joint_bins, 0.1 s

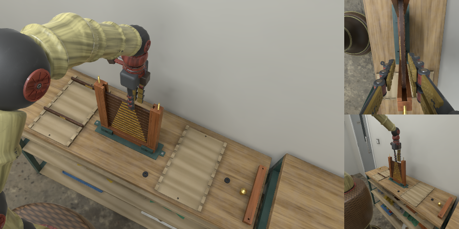R joints 0 5 31 91 0 52 89, 578 3 301, 0 0 -100, 100 1 0, 27. Torso joints 249. Base. Camera 72 -278 1103, 54 15 -83, 42 -90 12

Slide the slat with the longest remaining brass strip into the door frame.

127 117 130 139 128 126 129 53 128 128 128 128
